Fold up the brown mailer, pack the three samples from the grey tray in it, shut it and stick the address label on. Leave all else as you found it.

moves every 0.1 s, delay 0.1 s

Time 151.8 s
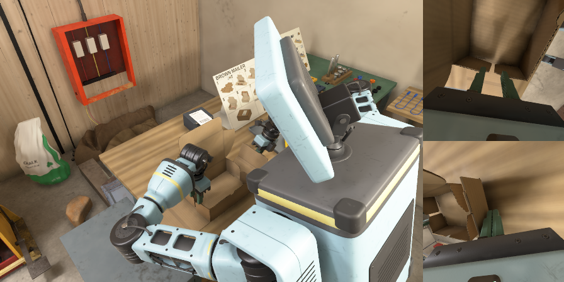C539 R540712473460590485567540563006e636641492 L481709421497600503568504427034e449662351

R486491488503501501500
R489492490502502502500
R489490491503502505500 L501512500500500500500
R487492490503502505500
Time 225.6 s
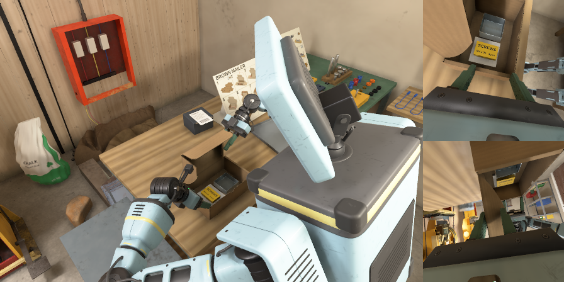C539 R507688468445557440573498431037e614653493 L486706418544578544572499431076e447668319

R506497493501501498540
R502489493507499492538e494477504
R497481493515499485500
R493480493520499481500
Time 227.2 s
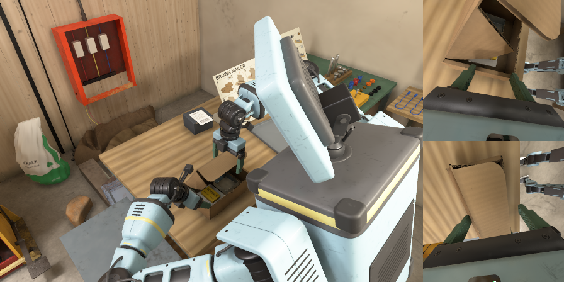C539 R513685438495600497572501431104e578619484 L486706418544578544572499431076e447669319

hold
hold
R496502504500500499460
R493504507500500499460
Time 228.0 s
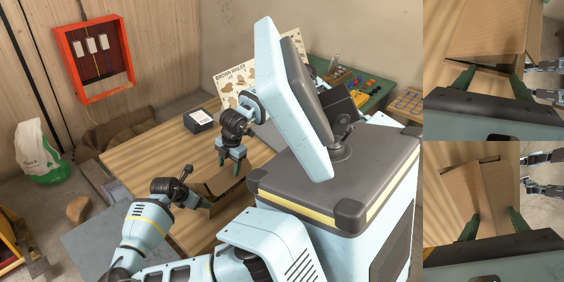C539 R513690439496600497572501431056e577621484 L486706418544578544572499431076e447669319

R494507506503500504500
R497510502506500506500
R501514499510501510500
R504518497512501513500e498497498
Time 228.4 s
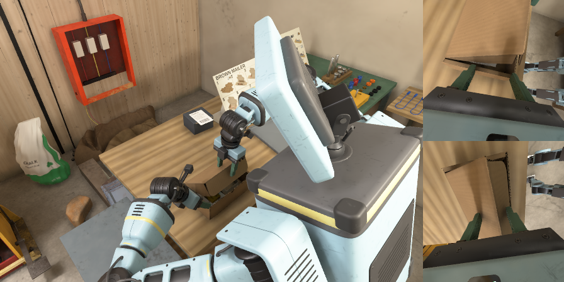C539 R511692440491600502572508431054e577622484 L486706418543578544572499431076e447669319

R504520497513501513500e495498497
R504518498512501512500
R502511499507501508500
hold
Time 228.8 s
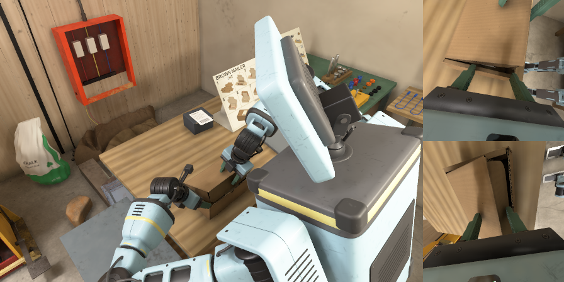C539 R513700438471594520567535434054e575622483 L486706418543578544572499431076e447668319

hold
hold
R503504497499500499531
R506506493498500498500
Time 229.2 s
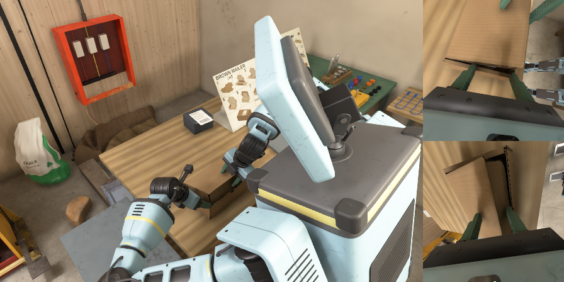C539 R513701438469592522565538434054e574622483 L486706418544578544572499431076e447668319

R508508491498500497500
R507510492497500497500
R507515493494499494500
R507519494492499492500
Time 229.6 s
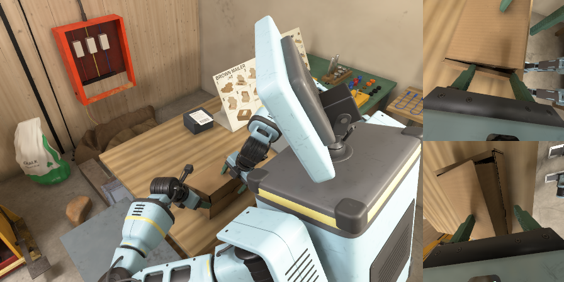C539 R516703435472594520566534433086e573624483 L486706418544578544572499431076e447668319

R504520496493500493500
R502517498495500496500
R502513499
hold
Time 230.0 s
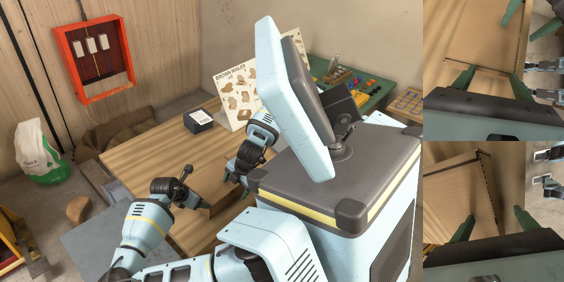C539 R518710432480597511569522432086e573629483 L486706418543579544572499431076e447668319

R501506501499500498500
hold
hold
hold
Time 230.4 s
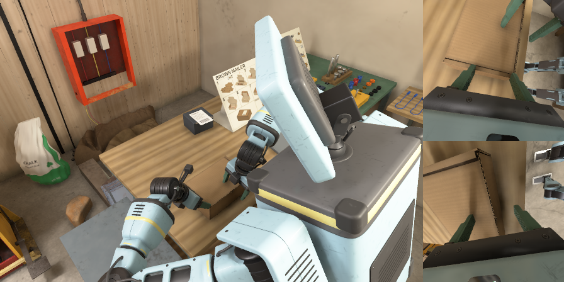C539 R518711432479597512569523432086e573630483 L486706418544578544572499431076e447668319

hold
R499484506496500496460e506486502 L499500501494500508460
R497464512495500495460 L498487502488500514500
R493457523497500498460 L496475504489502516500
R493465532501501500461 L493473501491506514500
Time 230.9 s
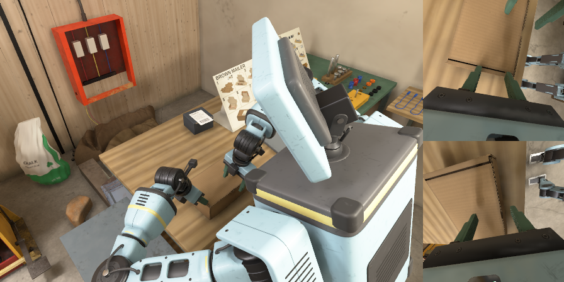C539 R517701436483598508570518431064e576624484 L485702419534588535572500430045e445666325

R489478544505502503500 L493483499498516512500
R485487554509503506500e520492506 L493491500505526510500
R485492560510504508500e519494505 L494495500507530509500
R485494560510503508500 L494495499508531509500
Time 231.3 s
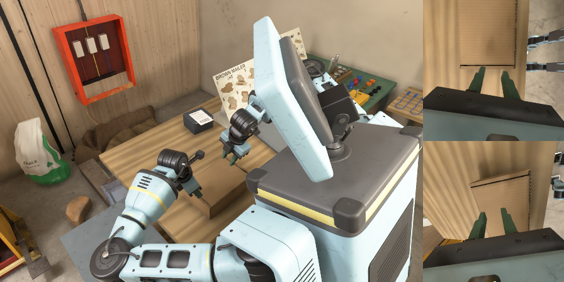C539 R512692457478596518566528431032e586618487 L482695419526593527548512413036e444659332

R486497560511503508500 L494496499508531509500
R486499560511504508500 L493496500508531508500
R485500560511504508500 L493497500508531508500
R485502559511503508500e505507503 L492497500508531509500
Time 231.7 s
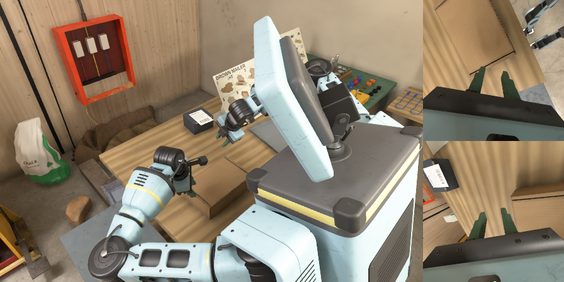C539 R505690483468588534558547433032e592619490 L480693419525593526501526404036e443657332

R485505559511503508500e502509502 L492497499508531509500
R485506559511503508500e500512502 L493496499508531508500
R485507558510503508500e498516502 L493496500508531508500
R486511557510503508500e493518501 L493498500507529508500
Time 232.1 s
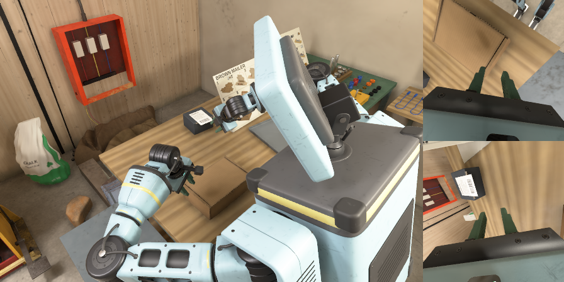C539 R499692509460578549549563440032e594623491 L476691418525594525454534418036e443655332

R486510558511504508500 L495498500505518506500
R487511553510503508500
R492508532506501505500
hold
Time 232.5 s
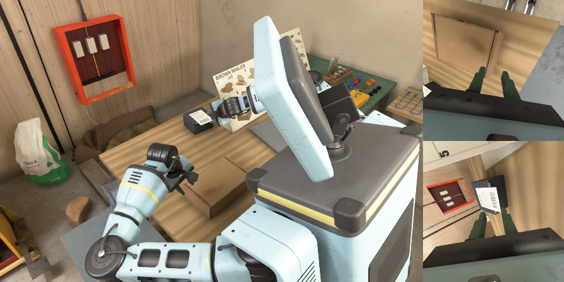C539 R493696533455566561539576447032e590631491 L474690418524594525435535433036e443654331

R498500500501500501500
R499501499
hold
hold
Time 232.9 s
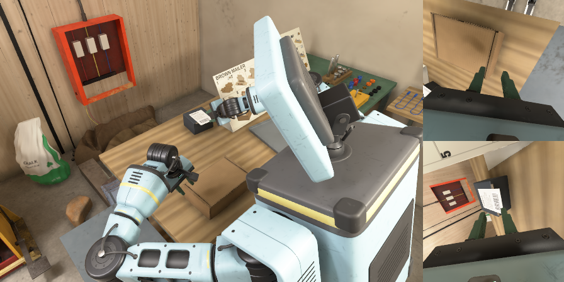C539 R493696534454564562538577449032e589633491 L475690418524594525435535432036e443654331

hold
R500501499
L500500499
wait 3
R501514499
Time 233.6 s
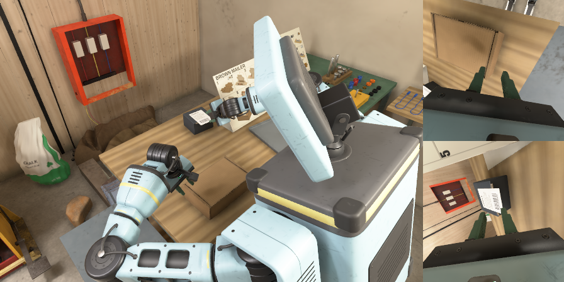C539 R493696534454564561538577448032e589633491 L475690418524594525435535432036e443654331

R501527498500501500500
R500527501
R496517505
R493509510
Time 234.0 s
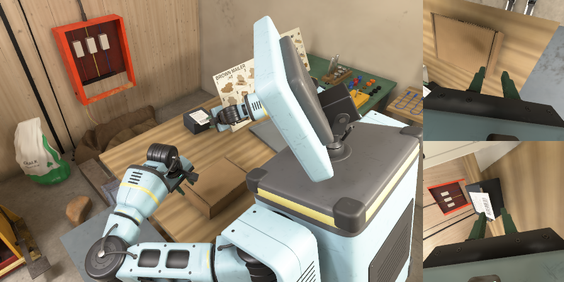C539 R493705534455564562538577448032e588638490 L475690418524594525435535432036e443655331

R491503513
R489500515
R490500514
R494500508
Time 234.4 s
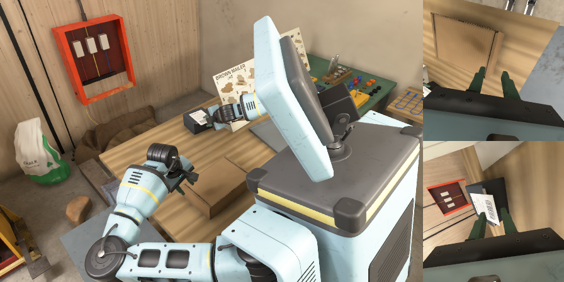C539 R488707540455564562538577448032e583641488 L475690418524594525435535432036e443654331

hold
hold
R500500500
R500500500500500500467
R500500500
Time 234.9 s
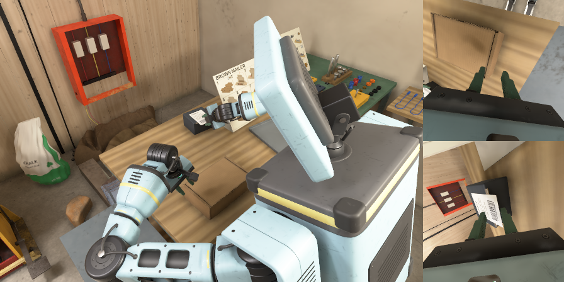C539 R487706541455564562538577448032e581642487 L475690418524594525435535432036e443654331

R500499500
R498496503
R498500502
R500506500
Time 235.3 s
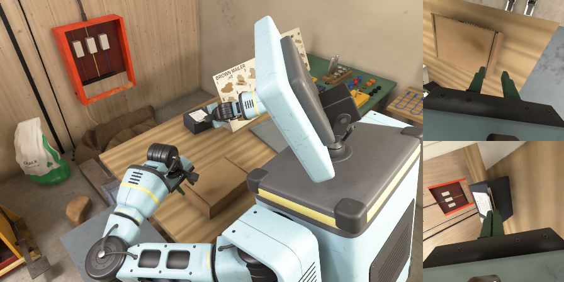C539 R487704541454563562537577449001e581641488 L475690418524594525435535432036e443654331

R501506499e498498500
hold
hold
hold
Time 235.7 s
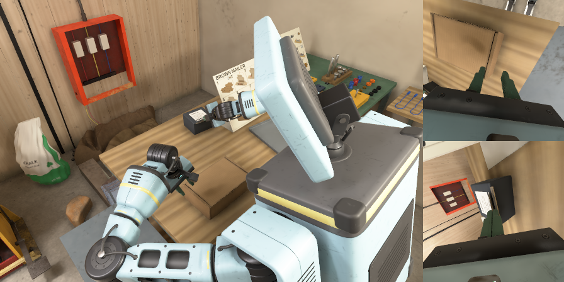C539 R487704542454563563537578449000e581640488 L475691418524594525435535432036e443655331

R501501498
R502494497
R503485495
R504476494
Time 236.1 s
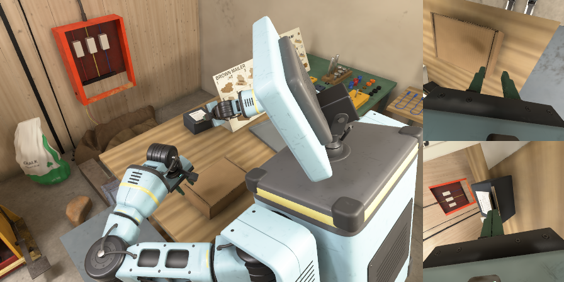C539 R487702541454564562538577449000e581639488 L474691418524594525435535432036e443655331

R504471495
R504471493
R505473485
R507478473500499500500
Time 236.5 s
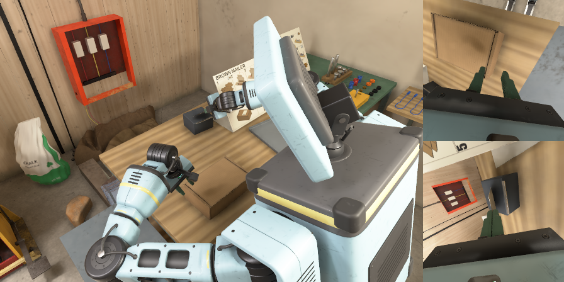C539 R489689538455564562538577448000e586631489 L475690418524594525435535432036e443655331

R509486457501498501500e516484503
R510494445501497501500e513487502
R511499439501497501500
R512500438501497501500
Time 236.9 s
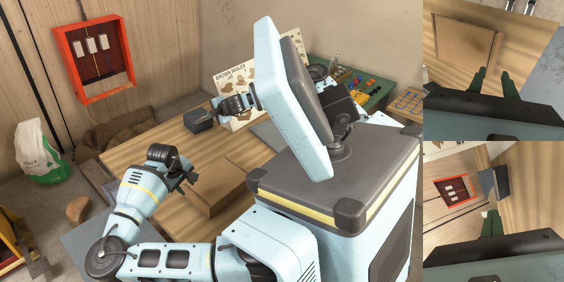C539 R494684518452563561538578451000e592625491 L475690418524594525435535432036e443655331

R512501438501497501500
R511501438501497501500e494496498
R511503437502497501500e486497496
R511504437502497501500e480500494
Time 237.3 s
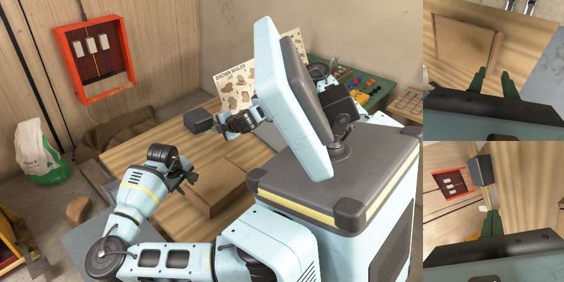C539 R499684490447560560539580454000e593623491 L475690418524594525435535432036e443655331

R511505437501497501500e476503493
R511505437501497501500e468505489
R511508437501497500500e463508486
R511507438501497501500e458510480
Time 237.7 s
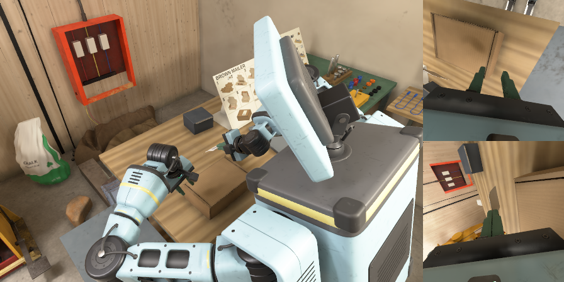C539 R505686463443558559540581458000e583624487 L475691418524594525435535432036e443655331

R511507437501497501500e451500471
R511509441501497501500e447488462
R506504465e465486470
R502502489
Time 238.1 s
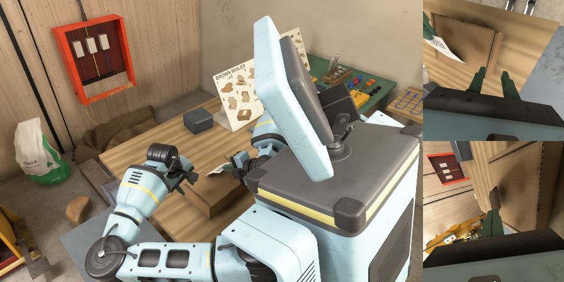C539 R510688437439556557540583461000e562624475 L475690418524594525435535432036e443654331

hold
hold
hold
hold
